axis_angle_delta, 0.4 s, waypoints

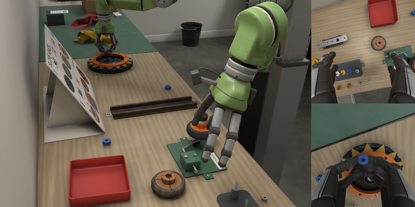R 465 -506 874, -1 0 -100, -96 28 1, 19, tips 18 -17 146, 18 18 146, -18 4 142, -18 -6 142. L 399 527 1030, 32 -1 -95, -26 -96 -8, 126, tips 18 74 147, 18 -74 147, -18 -74 147, -18 74 147. Base. Camera 677 1061 1438, -25 -84 -48, -96 28 1

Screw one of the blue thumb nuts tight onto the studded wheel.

right position: 1.1 -1.0 0.1; rotation: -0.01 0.00 -1.00 50.1; gripper: 0.4; thumb: 0.0 1.6 -0.7; index: 0.0 -2.4 -1.1; middle: 0.0 -1.1 -0.5; ring: 0.0 1.1 -0.5
left position: 0.0 0.0 0.0
base: 0.0 0.0 0.0
